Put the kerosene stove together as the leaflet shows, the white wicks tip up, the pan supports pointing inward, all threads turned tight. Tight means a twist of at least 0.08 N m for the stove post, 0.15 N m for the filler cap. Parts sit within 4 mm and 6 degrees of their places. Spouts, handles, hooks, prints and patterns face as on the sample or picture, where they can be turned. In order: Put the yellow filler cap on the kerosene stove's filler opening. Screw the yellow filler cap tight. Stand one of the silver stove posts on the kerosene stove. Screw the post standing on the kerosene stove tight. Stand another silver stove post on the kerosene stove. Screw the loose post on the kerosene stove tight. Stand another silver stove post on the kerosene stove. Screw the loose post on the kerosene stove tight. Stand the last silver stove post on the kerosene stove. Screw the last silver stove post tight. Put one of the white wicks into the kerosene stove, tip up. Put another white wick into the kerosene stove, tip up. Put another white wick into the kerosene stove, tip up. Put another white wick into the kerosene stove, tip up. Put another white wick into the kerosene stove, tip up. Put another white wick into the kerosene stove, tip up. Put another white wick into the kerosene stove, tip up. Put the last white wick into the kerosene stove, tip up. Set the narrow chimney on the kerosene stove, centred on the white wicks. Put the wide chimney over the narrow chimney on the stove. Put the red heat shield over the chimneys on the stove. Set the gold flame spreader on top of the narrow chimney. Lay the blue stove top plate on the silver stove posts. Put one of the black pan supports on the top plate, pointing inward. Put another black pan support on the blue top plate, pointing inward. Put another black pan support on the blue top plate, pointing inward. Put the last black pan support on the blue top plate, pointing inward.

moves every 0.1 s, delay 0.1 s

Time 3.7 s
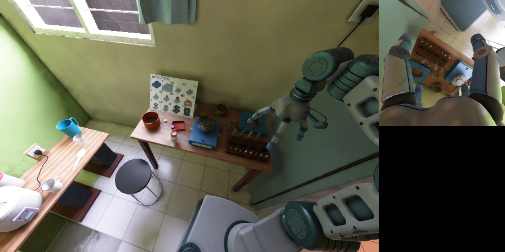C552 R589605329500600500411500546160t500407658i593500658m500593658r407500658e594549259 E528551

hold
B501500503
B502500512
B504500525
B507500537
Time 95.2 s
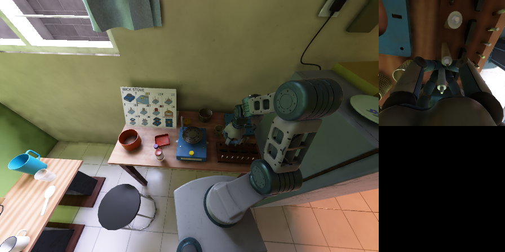C553 R567674353501600500435500424009t500486656i513500657m500514657r486500657e573553308 E489552

R492466499500490500500
R479464498500483500500
R466468497500479500500
R456474496499477500500
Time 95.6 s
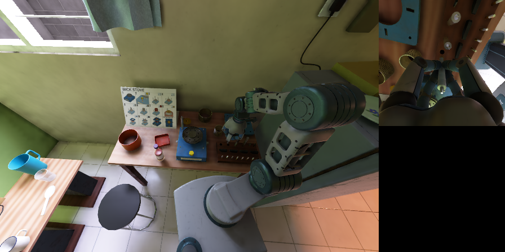C553 R562661353500600501447500415009t500486656i513500657m500514657r486500657e573550298 E489552

R450481495499476500500
R447486495500475500500
R446490495500475500500
R445492495499476500500
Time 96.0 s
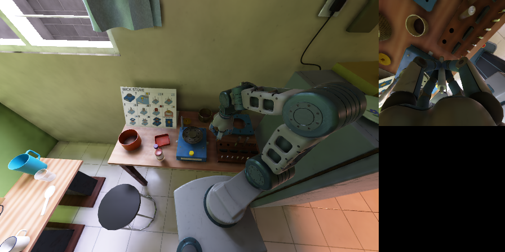C553 R542652351500600501479501402009t500486656i513500657m500514657r486500657e570548296 E489552

R444494495499476500500
R444496494500475500500
R445497494500475501500
R445499495500476501500
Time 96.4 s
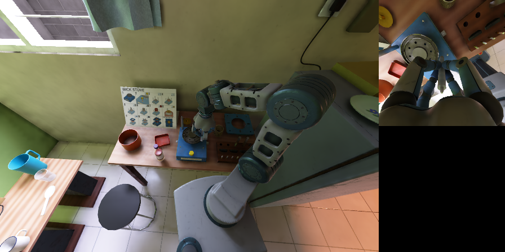C553 R519649348501600500515500401009t500486656i513500657m500514657r486500657e562549302 E489552

R446501495500476501500
R451504495500478500500
R460508496500482500500
R475511498500488501500
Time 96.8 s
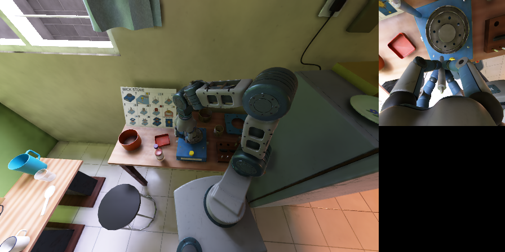C553 R497650346501600500548500412009t500486656i513500657m500514657r486500657e549550310 E489552

R488511499500493501500
R497508500500497501500
R499505500
hold
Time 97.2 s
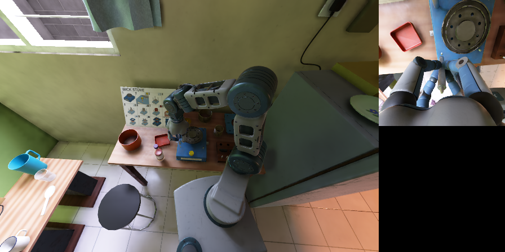C553 R489654345500600500559500419009t500486656i513500657m500514657r486500657e542551313 E489552

R501501500
hold
hold
hold
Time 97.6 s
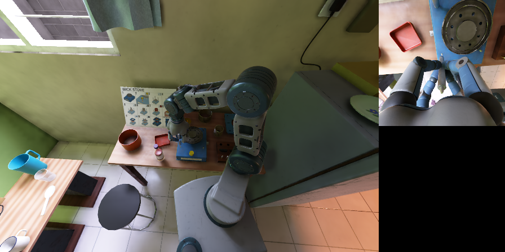C553 R490655345500600500559500419009t500486656i513500657m500514657r486500657e542551313 E489552

R500504500500495500500
R501508500500490500500
R501513500500489500500
R501515500500490500500e495505504
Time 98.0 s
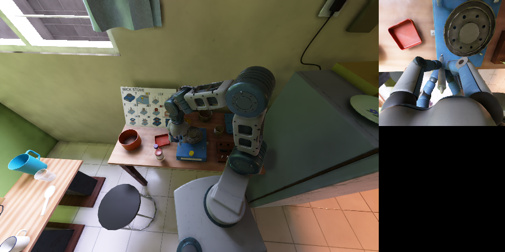C553 R490657345500600500566500425009t500486656i513500657m500514657r486500657e541552313 E489552

R500514500500493500500e496505504
R500510500t500516491m499473482r529500481e496503502
R500507500e497501502
R500505500e498501502
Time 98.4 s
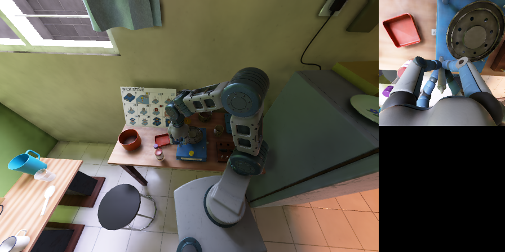C553 R490662345500600500572500430009t500486656i513500657m500514657r486500657e539553315 E489552

Re499501501
hold
hold
R500501500500513500500
R500501500500535500500
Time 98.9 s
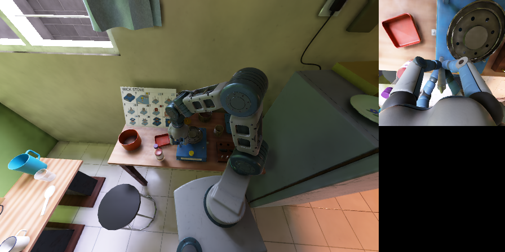C553 R490663345500600500572500430009t500486656i513500657m500514657r486500657e538553315 E489552

R499501500500551500500
R499501500500557500500
R499501500500558500500
R499501500500558500500
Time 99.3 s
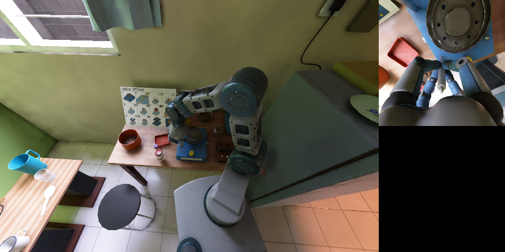C553 R490663345500600500517500401009t500486656i513500657m500514657r486500657e538553315 E489552

R499501500500558500500
R499501500500558500500
R499501500500558500500
R499500500500558500500
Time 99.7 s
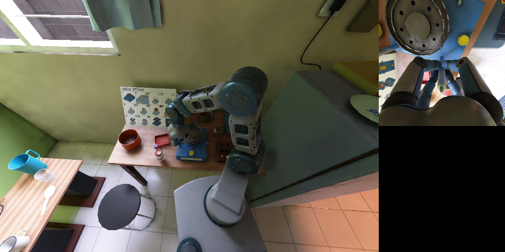C553 R490663345500600500438500421009t500486656i513500657m500514657r486500657e538553315 E489552

R499500501500558500500
R499501501500558500500
R499501501500558500500
R500501501500558501500
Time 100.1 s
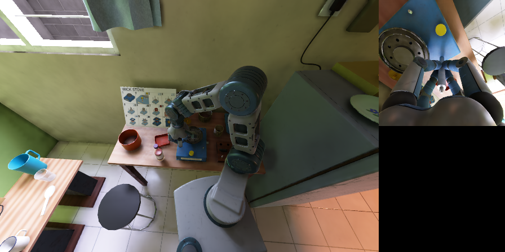C553 R490663345500600500400500493009t500486656i513500657m500514657r486500657e537552315 E489552

R500501501500557501500
R500501501500557500500
R500500501500558500500
R500501501500558500500
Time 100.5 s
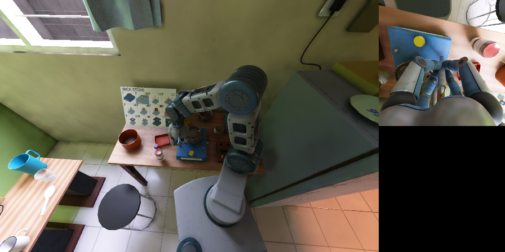C553 R490663345500600500427500569009t500486656i513500657m500514657r486500657e537552316 E489552

R500501501500558500500
R500501500500558500500
R500501500500557500500m499473482r529501480
R500501500500557501500
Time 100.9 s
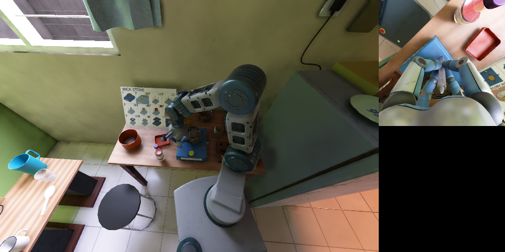C553 R490663345500600500503500600009t500486656i513500657m500514657r486500657e537552316 E489552

R500501500500557501500
R500501500500558500500
R500501500500558500500
R500501500500557500500
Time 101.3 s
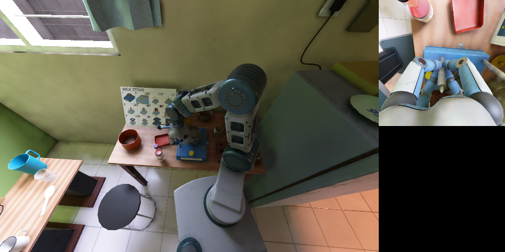C553 R489663345500600500576500565009t500486656i513500657m500514657r486500657e536551316 E489552

R500500500500557500500
R500501500500557500500
R500501500500545500500
R500501500500523500500
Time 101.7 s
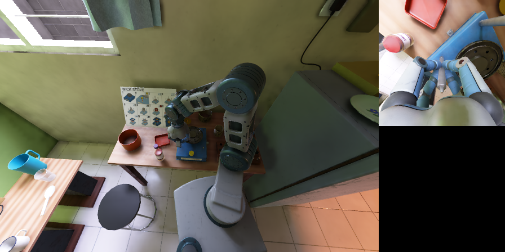C553 R490663345500600500599500487009t500486656i513500657m500514657r486500657e536551316 E489552

hold
Ri472501481m499473482r529501480
Ri472501481m499473482r529501480
R500500500t500512494i478501487m499479487r523501486
R500499500500498500500t500504498i492500496m500492496r508500496
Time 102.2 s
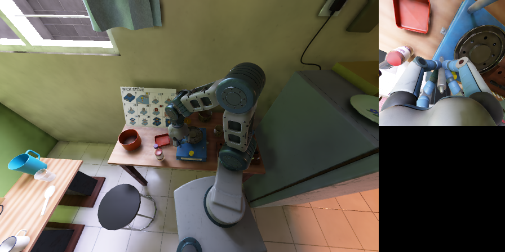C553 R490663345500600500594500467009t500486656i513500657m500514657r486500657e535550316 E489552

R499498500500492500500t500499500i501500500m500501500r499500500
R499498500500474501500t500497500i503500500m500503500r497500500
R500499500500455501500t500495500i505500500m500505500r495500500
R500499500500445500500t500492500i508500499m500507499r493500499
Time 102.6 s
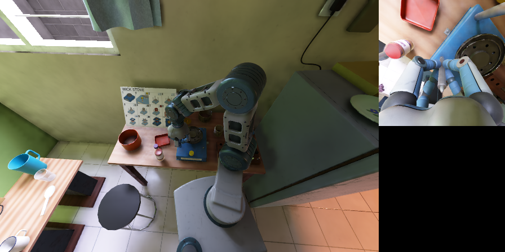C553 R489663345500600500600500492014t500484657i516500658m500517657r483500657e536550315 E489552

R500500500500443499500t500494501i507500500m500506500r494500500
R500500500500443500500i504500500m500504500
R500500500500443500500
R500500500500444500500
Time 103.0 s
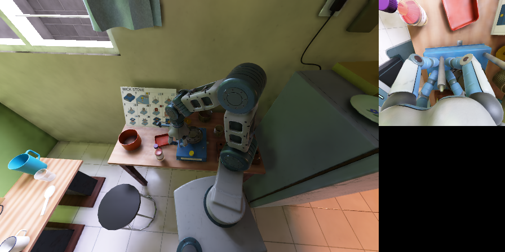C553 R489662345500600500573500568027t500477658i523500657m500523657r477500657e536551315 E489552

R500500500500444500500
R500500500500443500500
R500500500500443500500
R500500500500444500500
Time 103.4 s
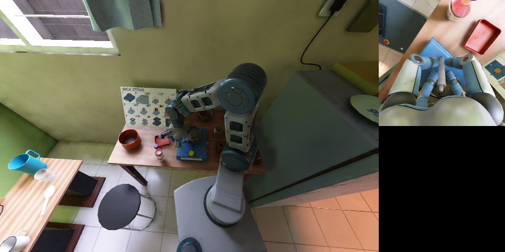C553 R489662345500600500499500600027t500477658i523500657m500523657r477500657e536551315 E489552

R501500500500444500500
R500500500500443500500
R500500500500443500500
R500500500500443500500
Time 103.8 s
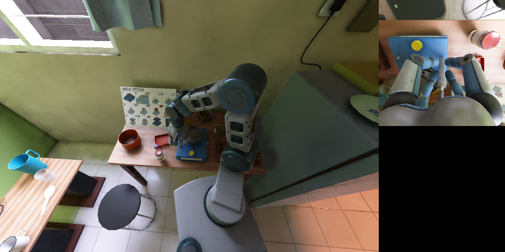C553 R489662345500600500426500567027t500477658i523500657m500523657r477500657e536551316 E489552

R500500500500444500500
R500500500501444500500
R500500500501443500500
R500500500500443500500
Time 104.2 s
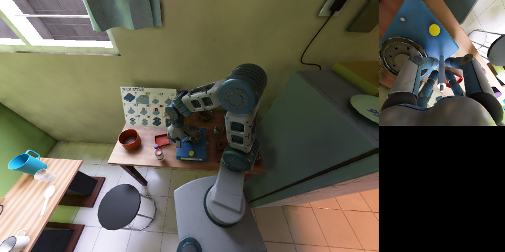C553 R489662345500600500400500491027t500477658i523500657m500523657r477500657e537551315 E489552

R500500500500444500500
R500500500500444500500
R500499499501443500500
R500500500501443500500
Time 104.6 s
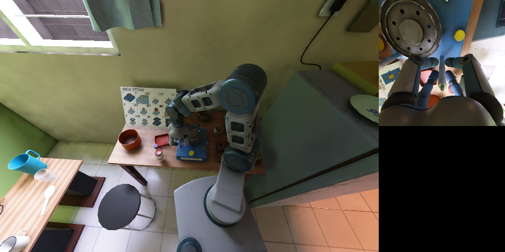C553 R489662345500600500439499421027t500477658i523500657m500523657r477500657e537551316 E489552

R500500500500443500500
R500500500500444500500
R500500500500444500500e502503500
R500500500501443500500
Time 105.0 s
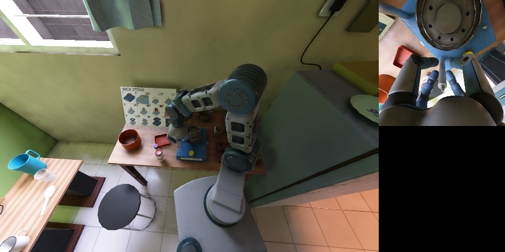C553 R489662345500600500517500401027t500477658i523500657m500523657r477500657e537551316 E489552

R500500500501447500500
R500500500500466500500
hold
hold
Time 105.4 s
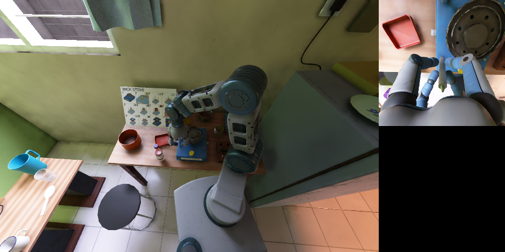C553 R489662345500600500570500429027t500477658i523500657m500523657r477500657e537552315 E489552

hold
R500499500500503500500t500506500i494500500m500495500r505500500
R500499500500506500500t500504499i497500499m500496499r504500499
R500500500500510500500t500510495i485500493m500485493r515500493
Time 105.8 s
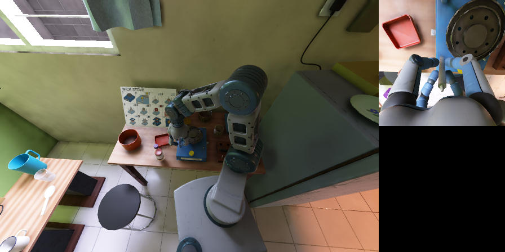C553 R489662345500600500569500427023t500480658i521500657m500522657r479500657e537552315 E489552

R500500500500517500500t500505500i496500500m500496500r504500500
R500500500500532500500t500502502m500499502
R500500500500546500500t500500499i497500499m500497499r503500499
R500501500500553500500t500510493i481500488m500482489r518500489
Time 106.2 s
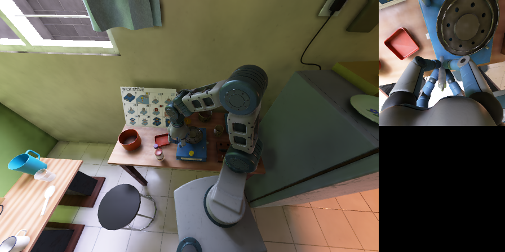C553 R489662345500600500539500408013t500485658i516500657m500517657r484500657e537552315 E489552

R500501500500555500500t500519486i470500478m500470478r529500479
R500500500500556500500t500519487i469500477m500470478r529500479
R499499500500556500500t500518488i470500478
R499499500500555500500t500517489
